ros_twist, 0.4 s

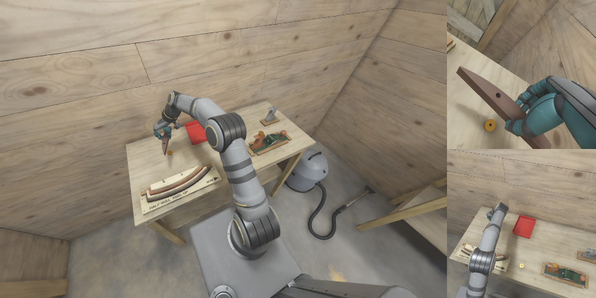R 584 156 1029, 1 -1 -100, 37 93 -1, 21, tips 13 21 105, 18 55 105, 3 55 105. Base. Camera 9 125 1554, 57 -28 -77, -44 -90 0

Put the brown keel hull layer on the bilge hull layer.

twist: {linear: {x: -0.097, y: 0.014, z: 0.000}, angular: {x: 0.01, y: 0.00, z: 0.95}}
gripper: {position: 0.006}
thumb: {thumb_x: 0.000, thumb_y: 0.000, thumb_z: 0.000}
index: {index_x: 0.000, index_y: 0.000, index_z: 0.000}
middle: {middle_x: 0.000, middle_y: 0.000, middle_z: 0.000}
cmd_vel: {linear: {x: 0.000, y: 0.000}, angular: {z: 0.000}}
